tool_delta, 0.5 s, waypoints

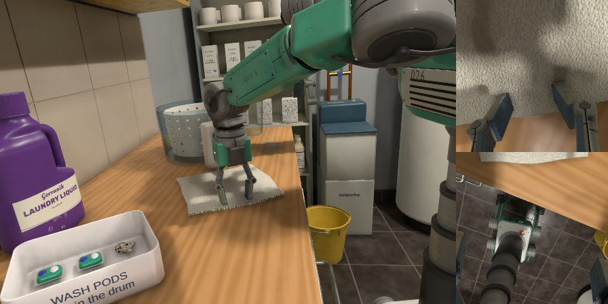R 174 125 760, 0 100 0, -2 0 100, 116. L -11 300 624, 0 100 0, 96 0 27, 46. Base. Camera 1215, -3 30 95, 100 10 0

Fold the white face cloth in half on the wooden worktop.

R523498503500500485472 L494497501499499501501
